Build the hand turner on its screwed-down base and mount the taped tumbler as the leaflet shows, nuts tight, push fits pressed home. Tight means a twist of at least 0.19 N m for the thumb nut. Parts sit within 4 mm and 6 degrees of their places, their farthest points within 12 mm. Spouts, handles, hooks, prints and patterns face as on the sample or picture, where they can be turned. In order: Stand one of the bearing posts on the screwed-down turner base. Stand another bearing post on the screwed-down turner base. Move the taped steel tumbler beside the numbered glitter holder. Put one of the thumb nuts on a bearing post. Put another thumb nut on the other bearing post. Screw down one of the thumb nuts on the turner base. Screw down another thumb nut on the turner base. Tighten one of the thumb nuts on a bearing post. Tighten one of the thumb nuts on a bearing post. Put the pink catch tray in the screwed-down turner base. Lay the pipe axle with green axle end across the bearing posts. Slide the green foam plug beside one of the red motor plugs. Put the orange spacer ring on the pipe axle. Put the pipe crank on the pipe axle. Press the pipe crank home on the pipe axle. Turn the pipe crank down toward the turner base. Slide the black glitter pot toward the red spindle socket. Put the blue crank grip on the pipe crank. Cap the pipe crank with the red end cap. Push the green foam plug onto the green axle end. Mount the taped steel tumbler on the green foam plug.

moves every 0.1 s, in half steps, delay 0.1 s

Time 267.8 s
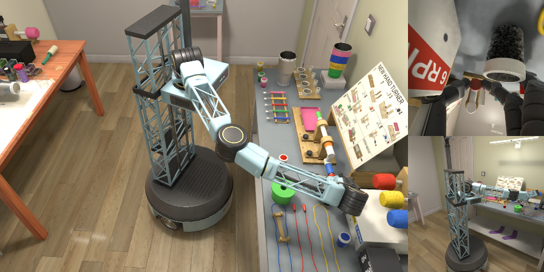C545 R629767449516561578402517507020t500476675i530594676m500520677r470594676e516709449

R501498514t500514495i500501500m500480492r500501500
R502498519t500517494m500476490
R502498519t500519492m500472487
Rt500522491m500468485
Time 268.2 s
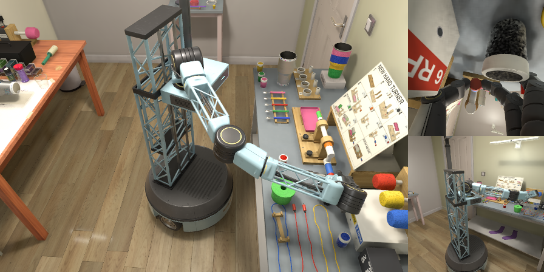C545 R628767450516561578402517508020t500476675i530595676m500520677r470595676e515709449

R504496517t500525489m500464482
Rt500527488m500460479
R504496517
hold
R503498513t500514495m500478492
R501498504t500499500m500499500
R499498498m500500501
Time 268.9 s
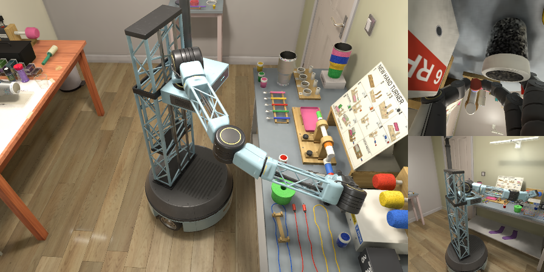C545 R628767450516561578402517507020t500477675i530595676m500520677r470595676e516709449

Rt500499500m500500499
Rm500500499
Rt500499500
R500500500t500495500i500502499m500504500r500502499
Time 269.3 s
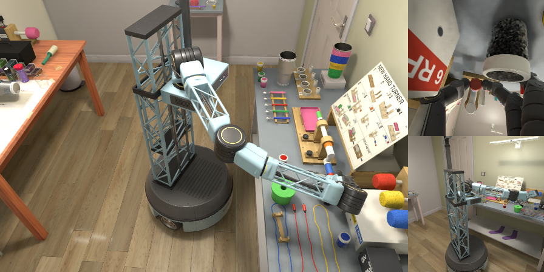C545 R628767450516560578402517507024t500475675i530595676m500522677r470595676e516709449

Rt500491500i500515492m500509501r500515492
Rt500491500i500517491m500510501r500517491
Rt500496500i500517490m500506501r500516490
Ri500516489m500502501r500516489
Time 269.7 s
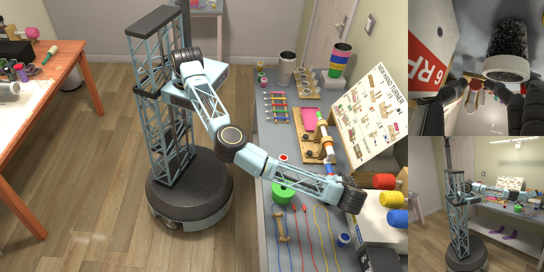C545 R628767450516560578402517507040t500467675i530608669m500530677r470609669e516709449

R497492497i500513490r500513490
R493480485i500509492r500510492
R481462477i500504496
R465444477i500504496r500504496
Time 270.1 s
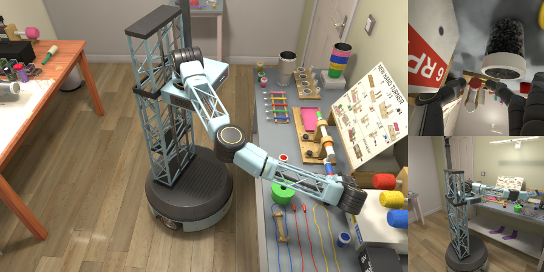C545 R627765448516560578402517507041t500467675i530621661m500531678r470621660e515707449

R456434487i500503497
R455432496
R464446501t500500501r500505496
R476462502i500503497
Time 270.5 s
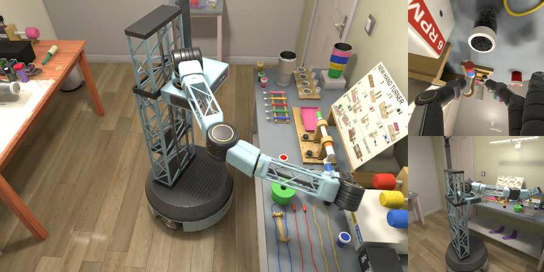C545 R619752446516561578402517507041t500467675i530619662m500531678r470621660e504700445

R486478501i500503497
Ri500503497r500501499
Ri500503497
Ri500504496
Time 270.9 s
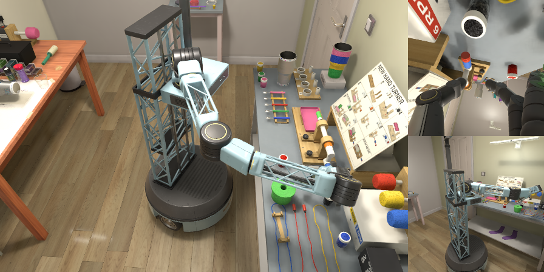C545 R617748446516561578402517507041t500467676i530616664m500531678r470625656e502699444

hold
Ri500511491r500499501
Rt500492503i500507495m500508503r500495505
Rt500472506i500494504m500526505r500484512
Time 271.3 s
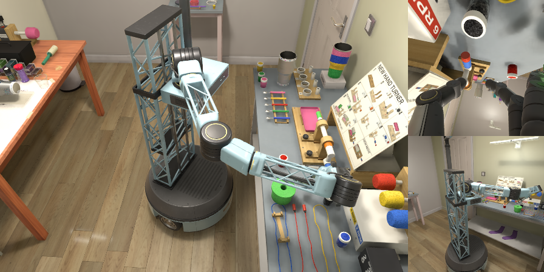C545 R617748446516560578402517507044t500466677i530621661m500533679r470624657e502699444

Rt500453503i500483512m500547502r500478516
Rt500449497i500472516m500548497r500472516
Rt500465495i500478512m500531496
Rt500481495m500518495
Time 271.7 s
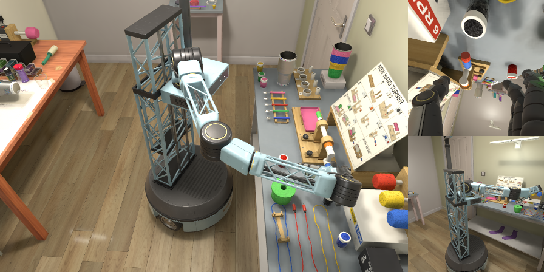C545 R617748446516560578402517507143t500417679i530596676m500583680r470593678e503699444

Rt500489496i500494502m500508498r500497500
hold
R498500501498500501500t500498498i500497500m500499499r500498500
R496500501491498508500t500504499i500495500m500494500r500495500
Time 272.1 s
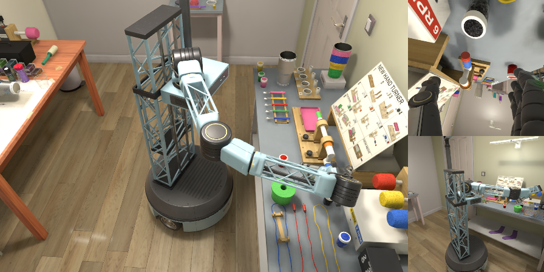C545 R617748446516561578402517507152t500408676i530590678m500590678r470590678e502699444

R488500502478496518500t500508500i500492500m500491500r500492500
R481498505460494533500t500510500i500490500m500490500r500490500
R472500507443492544500t500511500i500490500m500489500r500490500
R468498508430490547500t500510500i500490500m500489500r500489500
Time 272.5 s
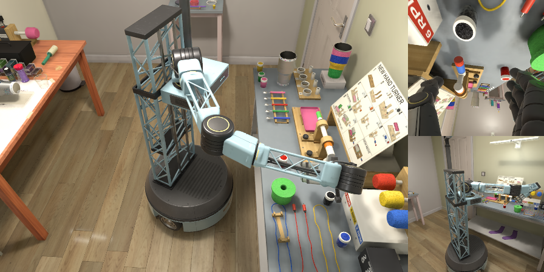C545 R613749446500579562400498502135t500419676i530578678m500577678r470579678e505685444

R465502508424490547500t500508500i500496500m500496500r500496500
R461502509419490541500t500506500i500496500m500496500r500496500e535374530
R460504512414490534500t500499500i500499500m500499500r500499500e536380538
R456504513412486526500t500506502i500493501m500493501r500493501e533382543
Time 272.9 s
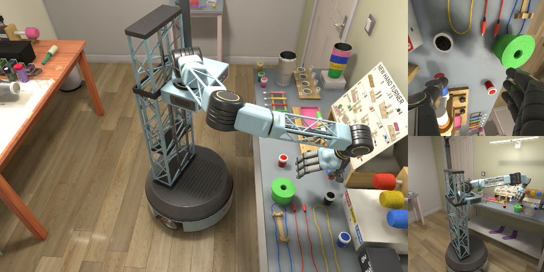C545 R605750447472595513404471504122t500426676i530572678m500571678r470573678e512660450

R453506513412484518500t500498500i500499500m500499500r500498500e535388549
R451508512413478507500t500502500i500498500r500498500e529400548
R448510512416474499500t500506500i500498500m500498500r500498500e528416547
R446512513424468493500t500499499i500502500m500501500r500501500e520432540
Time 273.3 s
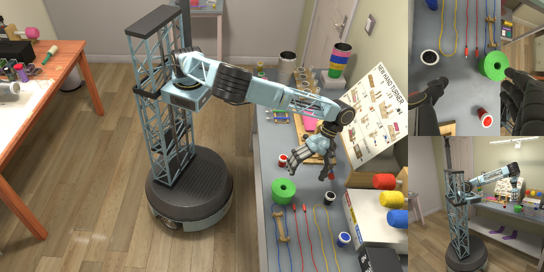C545 R595752447467583454406469510118t500427677i530569679m500569679r470569678e517640459

R442512511432464486500t500499499i500501499e514450533
R441514510442460483500t500499499r500501500e510456528
R438512510455458480500i500499499m500501499e508446535
R440512508467456478500e510436544
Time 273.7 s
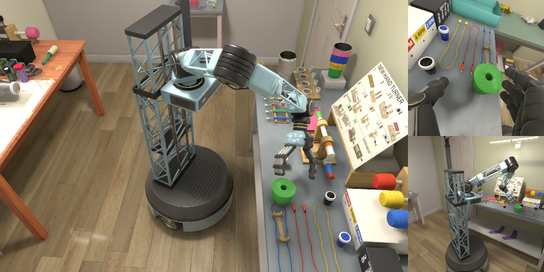C545 R584754448492558419402481496119t500428676i530570678m500570679r470570679e519630465

R438512507477456478500e507440543
R439510504491460479500e488444533
R440510503503462482500e465448521
R440508503507464484500e440460503
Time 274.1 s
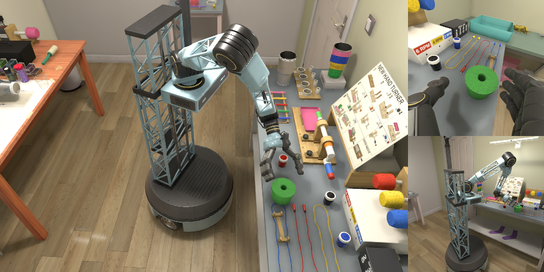C545 R573755449524549416405494469118t500428676i530569678m500570678r470570679e517618472

R454506504508474488500e442478493
R477504501505486493500
R497500500502496499500
hold
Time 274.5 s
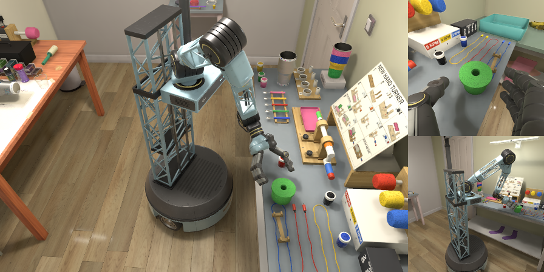C545 R567756449537550422410500457119t500428676i530569678m500570678r470570679e509616471

hold
R509516482
R518534465
R522546454
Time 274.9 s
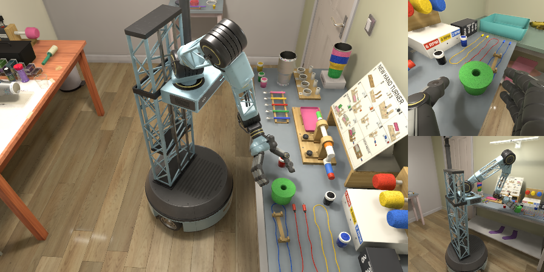C545 R568760446537550422409500457119t500428676i530569678m500570678r470570679e510619469

R521544457
R518536465
R514530473
R508520481
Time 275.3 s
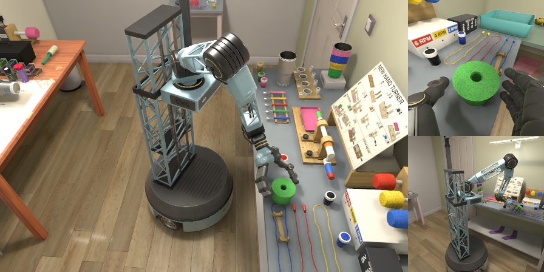C545 R572767439537550422410500457119t500428676i530569678m500570678r470570679e512626464

R504512489
hold
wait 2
Rt500503499i500495500m500496500r500498499
Rt500507499i500492500m500492500r500495499
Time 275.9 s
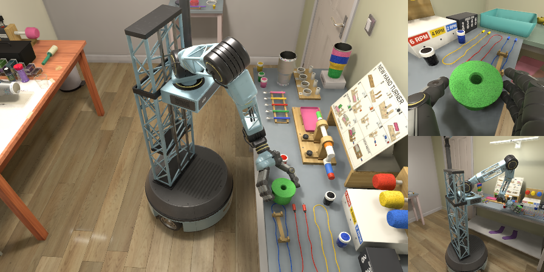C545 R572769437537550422410500457117t500429676i530569678m500569678r470569678e512628463

Rt500510500i500489501m500489501r500492500
Rt500510500i500489500m500488500r500490500
Ri500488500m500488500r500489500
Rt500506500i500495500m500490500r500488500
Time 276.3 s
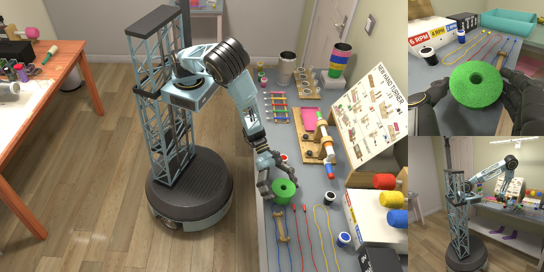C545 R573769437537550422410500457094t500439676i530556678m500556678r470559678e512628463

Rt500506500i500495500m500496500r500495500
Rt500507500i500497500m500497500r500495500
Rt500501501m500497500
Rt500512500i500490500m500491500r500491500
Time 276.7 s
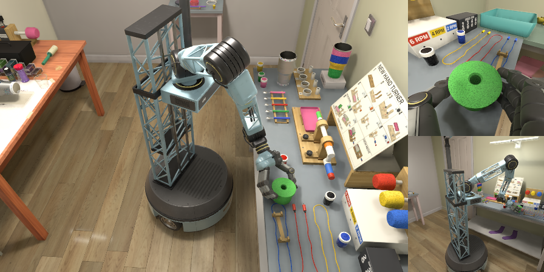C545 R572769437537550422410500457085t500443676i530553678m500551678r470552678e512628463

Rt500524498i500484499m500485499r500486499
R498486501501502502500i500484499
R497460503t500524497i500482498m500484498r500486498
R484444508511500504500t500518498i500485498m500487498r500489498
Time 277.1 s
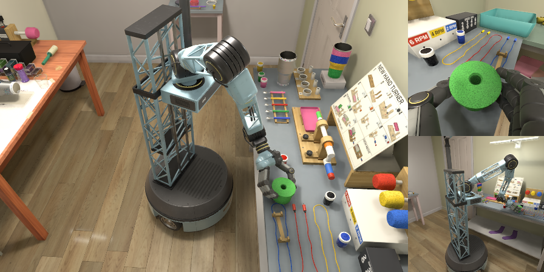C545 R572766437536550422409500458077t500447676i530549678m500547678r470547678e511624465

R461450519528502508500t500511499i500490499m500491499r500493499
R445462527540504511500t500507500i500493500m500494500r500496500
R441468533544504513500t500502500i500496500m500498500r500499500
R449470545547504513500t500501500i500498500m500499500r500500501e426402577
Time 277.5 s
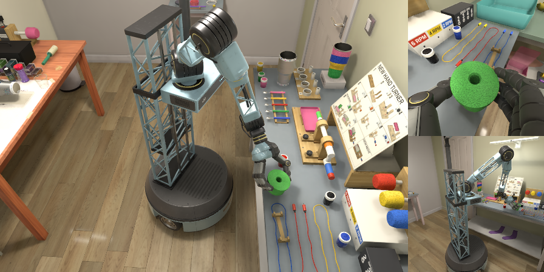C545 R563758442531568434408504460074t500447676i530546678m500544678r470545678e499604477

R456470560550506511500t500499500i500499500m500501500r500501500
R460470571552506506500t500499500r500501500
R474474563542506504500t500498500r500501500
R488482549530504501500t500501500i500498500m500497500r500499500
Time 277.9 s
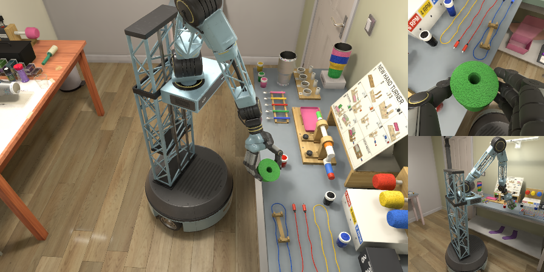C545 R556752455526587457407511466077t500445676i530546678m500545678r470546678e490587494

R498492535521502501500
R500494531517502502500m500498500
R497492531516502500500t500501500
R498492533516502500500
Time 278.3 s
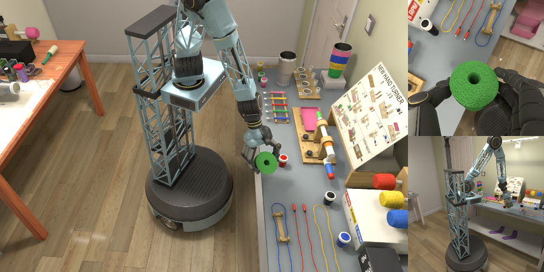C545 R555751462525591468406515470076t500445676i530546678m500544678r470545678e492583502

R497494531516502500500
R500492531514502501500
R500494531513502500500
R500496526512502498500
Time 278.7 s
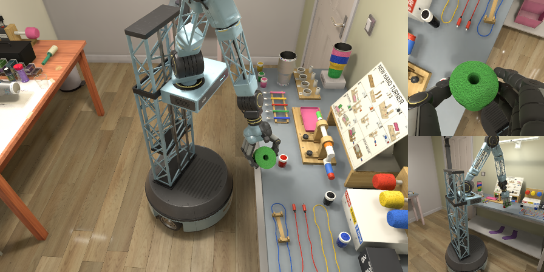C545 R556749469525594477406519473076t500444676i530546678m500544678r470545678e498579511

R499498521510502500500
R504496517508500501500
R507496521507500499500
R505496522509502498500
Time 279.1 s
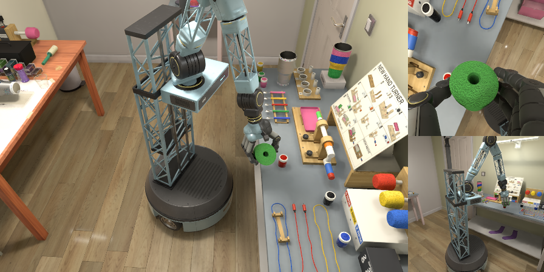C545 R556748473526595482406521474076t500444676i530546678m500544678r470545678e505577520

R501498520510502500500
R504498520508500501500
R504498520507500499500
R502496519507502499500
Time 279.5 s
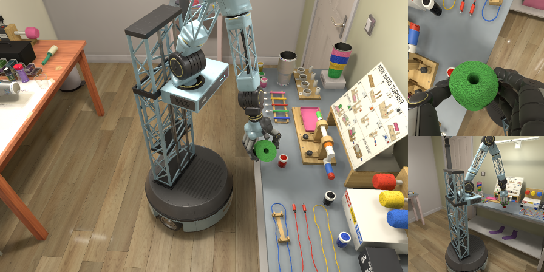C545 R557748477527595487406523476076t500444676i530546678m500544678r470545678e509577525

R501496517509502498500
R505498519507502499500e498498504
R502498519507502499500
R501496517509500498500
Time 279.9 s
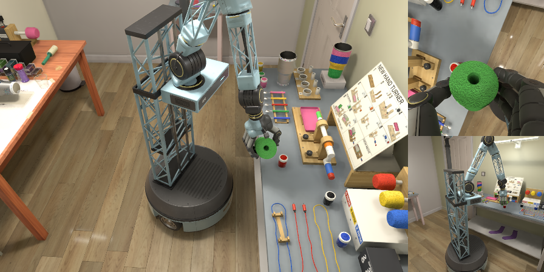C545 R558747480528596492406525479076t500444676i530546678m500544678r470545678e509576526

R509494529513500497500
R525492565531504493500e500500500
R543488602547506487500
R558488621556506483500
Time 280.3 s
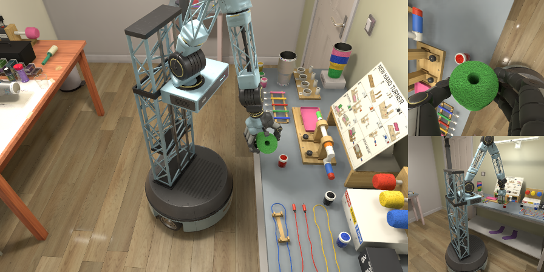C545 R562745493532594509407533486077t500444676i530546678m500544678r470545678e509576526

R568492623557504481500
R577496618553502480500
R584496615546500480500
R590498610534500485500
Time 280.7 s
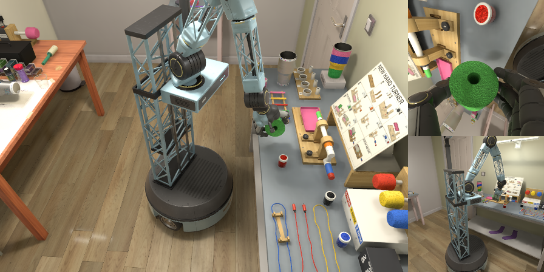C545 R577744517544581538411546502077t500444676i530546678m500544678r470545678e515581519

R596502607522500489500
R605506603
R610506596
R615510589
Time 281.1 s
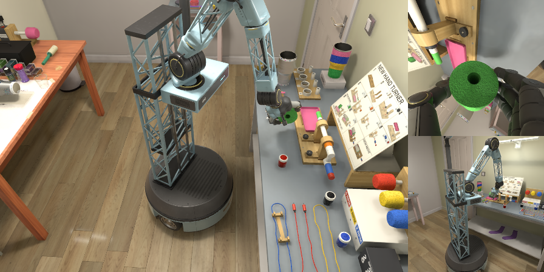C545 R598745537547575546413550507077t500444676i530546678m500544678r470545678e525585520

R621512581
R627518569
R630520554
R618522533
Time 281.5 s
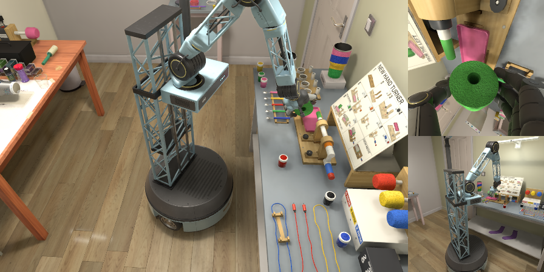C545 R622748551547575547413550507077t500444676i530546678m500544678r470545678e539592523

R598520512
R558512491
R522504479
R502498480
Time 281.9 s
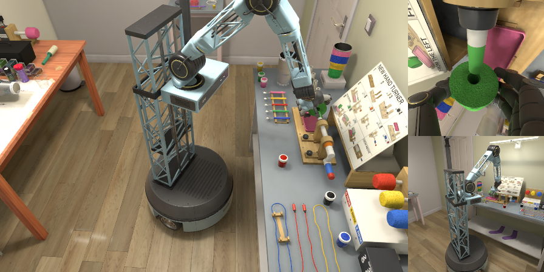C545 R635751552547575547413550507077t500444676i530546678m500544678r470545678e547598523

hold
hold
hold
hold
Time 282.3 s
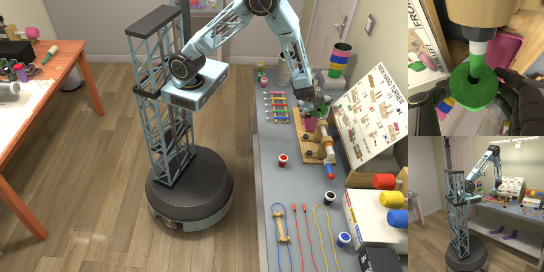C545 R635751550547575546414550507077t500444676i530546678m500544678r470545678e547598522

R499502496496498501500
R497504490493496501500
R496504485490496500500
R496504483492496499500
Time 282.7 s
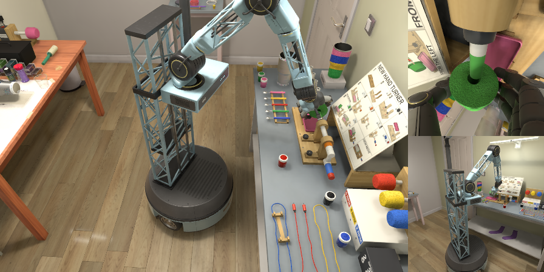C545 R635751549546577544413550503077t500444676i530546678m500544678r470545678e546597523

R498502481
R498500478498498501500
R498498473
R499498470
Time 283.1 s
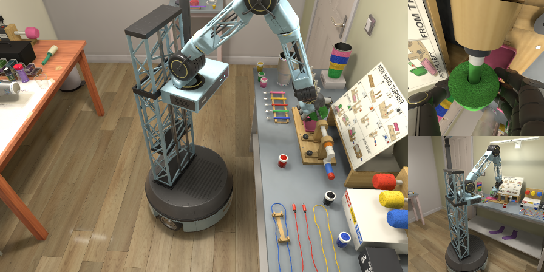C545 R634752545545578543413550501078t500443676i530546678m500544678r470545678e546597523

R496500464
R497500461
R498500463
R497500468t500506500m500497500r500498500
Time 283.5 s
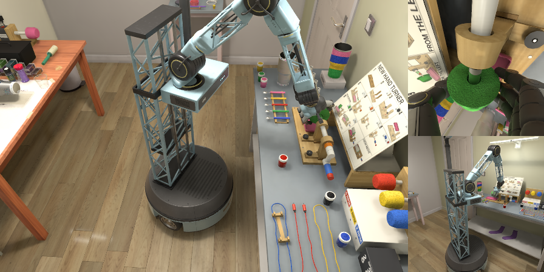C545 R634752538545578544413550501081t500442676i530548678m500546678r470545678e546598521

R498500473t500508500i500495499m500495499
R498500476t500511500i500493499r500497500
R498500476t500513500i500492499m500493499r500496500
R497500477t500514500i500490499m500492499
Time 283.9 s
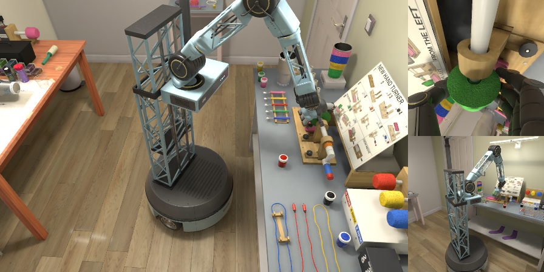C545 R634752534545578544413550501082t500441676i530550678m500547678r470546678e545598519

R496500480t500515500r500495500
R498500481i500489499
R498500481
Rm500491499
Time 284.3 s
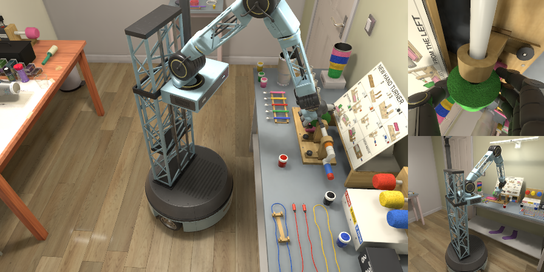C545 R634752533545578544413550501082t500441676i530550679m500547678r470545678e545599519

hold
R497500487
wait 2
R496500483
R498500481
Rr500495499
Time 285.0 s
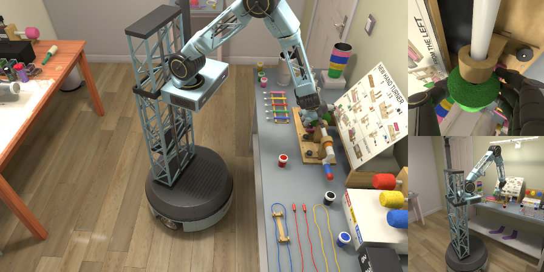C545 R633752533545578544413550500082t500441676i530549679m500547678r470544678e545599519

hold
hold
R498500494498504488500t500507500i500495500m500495500r500498500
R495500504499504477500t500501500i500501500m500500501r500501500
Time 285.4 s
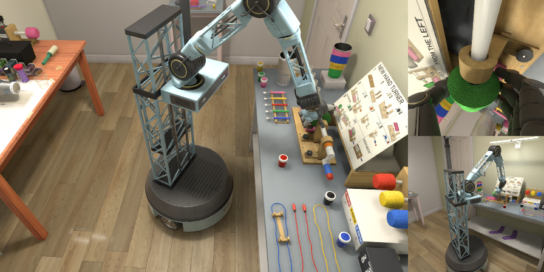C545 R634752533547577543414552500082t500441676i530549679m500547678r470544678e545599518

R494500505501502479500t500499500m500501500
Ri500501500r500501500
R500500503500502497500t500499500i500501500m500501499r500501500
R500500503i500502500m500502500r500502500
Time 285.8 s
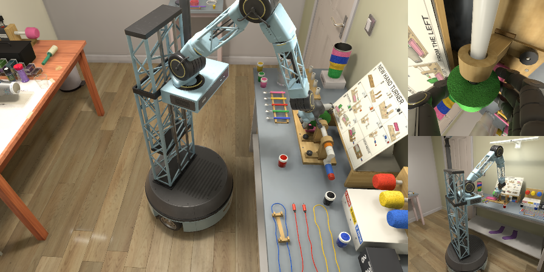C545 R633752533554573542420559500086t500439676i530550679m500548678r470545678e542599512

R500500503t500495500i500506500m500505500r500506500
R500500503500500500500t500491500i500513499m500512500r500512500
Rt500489500i500514499m500515500r500518500
R499500498t500488500i500513500m500516500r500518500
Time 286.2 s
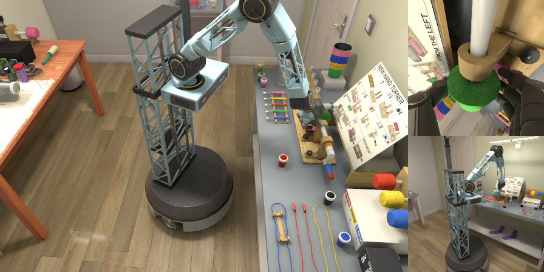C545 R633752533554573542420560500103t500432676i530561678m500558679r470556678e542599512

Rt500493500
Rt500497500
Rt500501500
R500498500t500503500i500499500m500500499r500500499
R492484494501500507500t500499500i500502500m500503500r500503500
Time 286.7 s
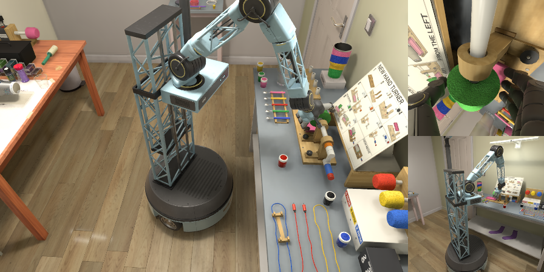C545 R633752533554573542420560500118t500427676i530569679m500568679r470568678e542599512

R481464490501500514500i500503500m500504500r500504500
R461438506498494501500t500498500
R446426532496488480500
R448442550496480467500
